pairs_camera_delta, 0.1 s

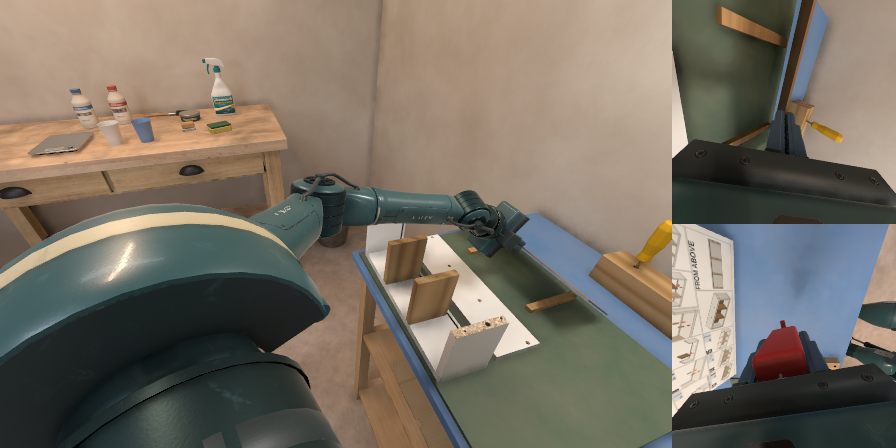R 526 341 111, 0 81 59, -85 31 -43, 42. L 413 44 693, 77 33 54, 56 -76 -33, 2. Base. Head 58 36. Camera 1355, 0 -81 -58

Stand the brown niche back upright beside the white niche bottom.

R: position x=+0 y=-1 z=-1 grip=-10 | L: position x=-3 y=-19 z=-14 rotation rx=-0.8 ry=-0.9 rz=+1.2 grip=-2
